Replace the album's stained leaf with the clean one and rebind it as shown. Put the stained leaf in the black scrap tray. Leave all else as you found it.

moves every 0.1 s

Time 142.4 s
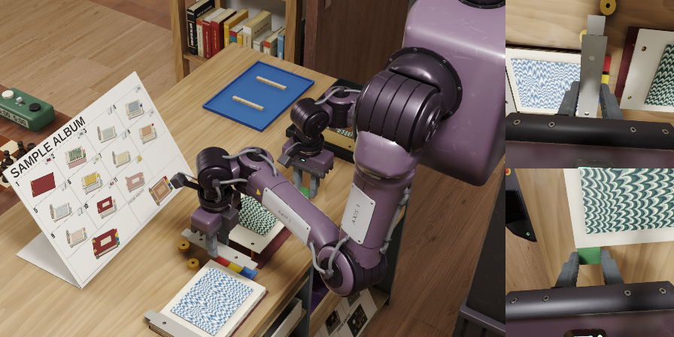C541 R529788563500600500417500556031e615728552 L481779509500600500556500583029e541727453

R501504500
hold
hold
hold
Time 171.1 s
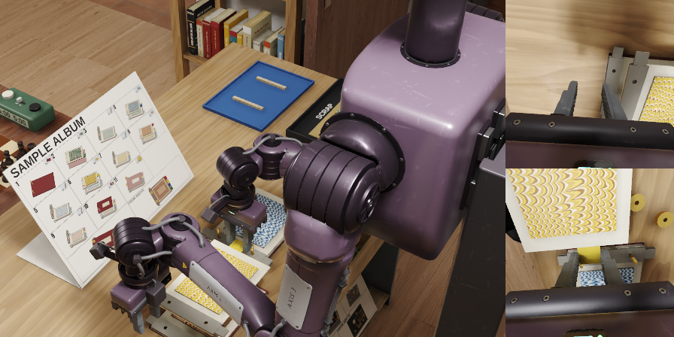C541 R492785517500600500417500556031e579728512 L449778461501600500556500583035e515727412

R513498529 L502499502
R514500529 L505499506
R513500529 L509499511
R513499529 L513499517
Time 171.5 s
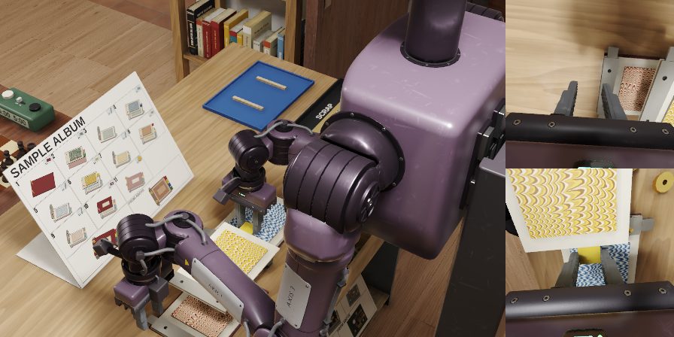C541 R497784532500600500417500556031e582728512 L451778464500600500556500583035e514727412

R513499528 L518499524
R513499528 L522499530
R513500529 L524499534
R513500529 L525500535
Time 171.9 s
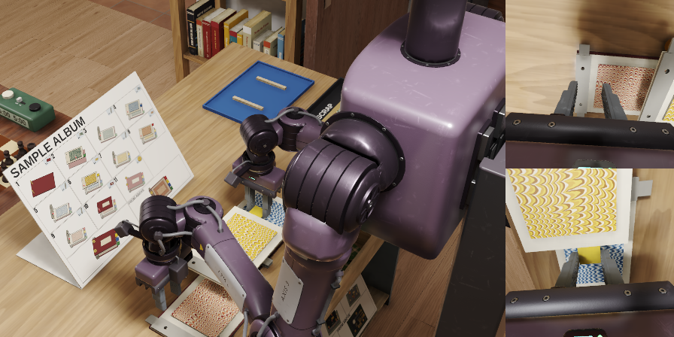C541 R502784543500600500417500556031e582728513 L458778475500600499556500583035e512727415

R513499528 L525499536
R513499528 L526499536
R513499528 L526499535
R513499528 L525499534
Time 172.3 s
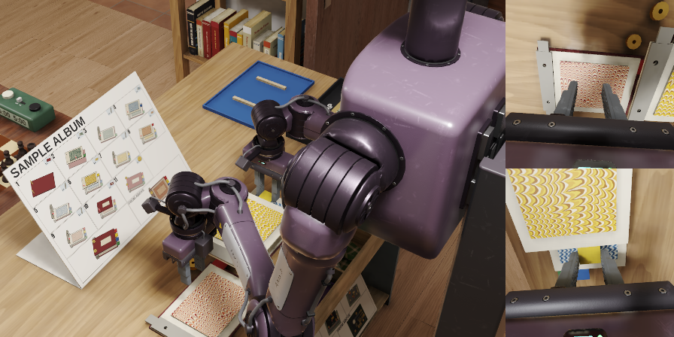C541 R508785558500600500417500556031e581728514 L470779493500600499556501583035e510727423

R513499528 L524499533
R512499527 L520499529
R511499524 L517499523
R508502516 L513499516
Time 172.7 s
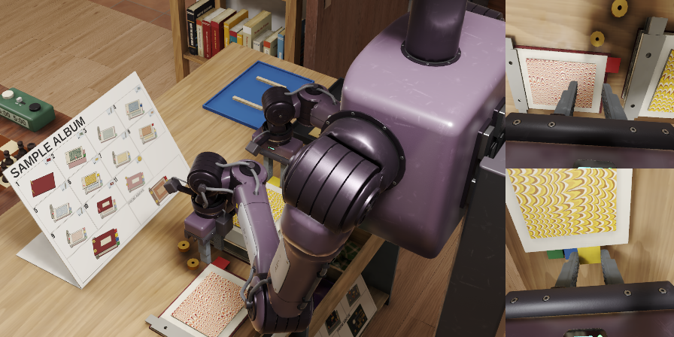C541 R513785570500600500417500556031e580728518 L479779506500600499556501583035e511726432

R505506508 L508499510
L504498504
hold
R500499498499500500500
